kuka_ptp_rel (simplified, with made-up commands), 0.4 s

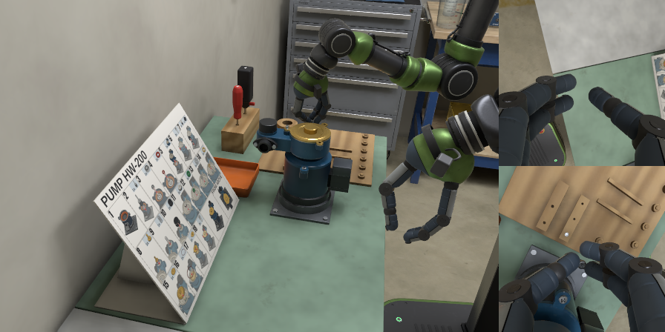R joints -15 5 111 -5 -87 164, 503 -151 173, -10 -28 -95, -89 -40 22, 2, tips 0 -11 146, 12 7 146, -12 9 147. L joints 49 -6 138 43 -92 115, 399 457 293, 34 25 -91, 87 -45 20, 13, tips 0 15 145, 12 -14 147, -12 -15 147. Torso joints 723. Base. Camera 590 1042 740, 5 -85 -52, -100 -7 2

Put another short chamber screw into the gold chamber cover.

R: PTP_REL {A1 -9.40, A2 6.02, A3 2.14, A4 -0.21, A5 -7.79, A6 -1.06}
R: GRIP(0.0)
L: GRIP(12.4)
